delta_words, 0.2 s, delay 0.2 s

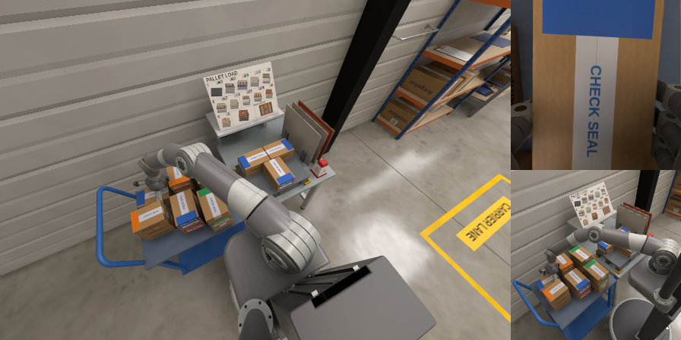R -576 933 467, -24 97 -9, -36 0 93, 111, tips 0 -70 176, 30 63 178, 0 64 179, -30 64 178. Base. Camera 999, 0 82 57, 100 0 0

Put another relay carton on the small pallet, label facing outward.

R up 21 tipaway 0 close 15t500524501i500483500m500485500r500485500 B500500500
